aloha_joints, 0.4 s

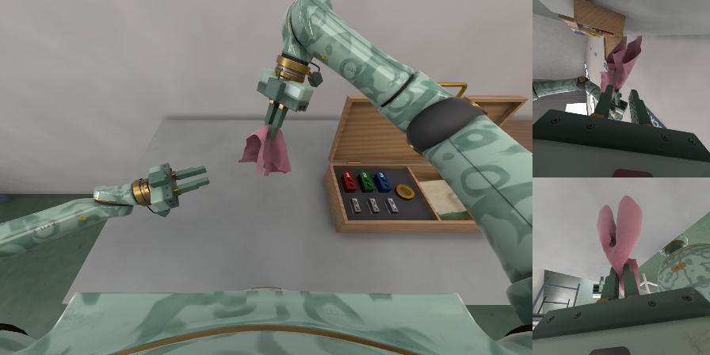R joints 85 13 -64 76 144 -128 154, 469 -9 303, -29 31 -91, -69 -72 -2, 9. L joints 26 69 -55 113 -8 36 -140, 403 171 207, 37 -93 -2, 93 37 3, 29. Torso joints 384. Base. Head 0 54. Camera 123 0 590, 58 0 -81, 0 -100 0
[0.452, 1.212, -0.969, 1.979, -0.133, 0.630, -2.442, 0.26, 1.477, 0.231, -1.115, 1.323, 2.520, -2.240, 2.684, 0.09, 0.384, 0.000, 0.000, 0.000, 0.001, 0.950]

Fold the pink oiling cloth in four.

[0.264, 1.030, -0.818, 1.952, -0.004, 0.695, -2.685, 0.26, 1.480, 0.292, -1.104, 1.335, 2.550, -2.189, 2.740, 0.05, 0.384, 0.000, 0.000, 0.000, 0.000, 0.950]
